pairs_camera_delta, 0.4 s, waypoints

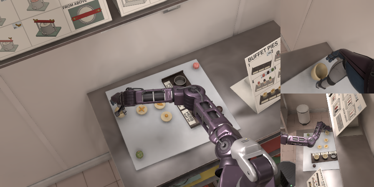R -100 68 1541, 9 55 83, -67 -58 46, 67, tips 12 -1 105, 19 79 105, 6 79 106, -9 34 55, -18 33 50. Base. Camera 1374, -9 -56 -83

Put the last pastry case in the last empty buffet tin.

position x=+1 y=+12 z=+19 rotation rx=-0.1 ry=+0.0 rz=+0.1 thumb thumb_x=+0 thumb_y=+0 thumb_z=+0 index index_x=+0 index_y=+0 index_z=+0 middle middle_x=+0 middle_y=+1 middle_z=+0 ring ring_x=+0 ring_y=+0 ring_z=-1 little little_x=+1 little_y=+0 little_z=-1 | base forward=+0 left=+0 turn_left=+0.0
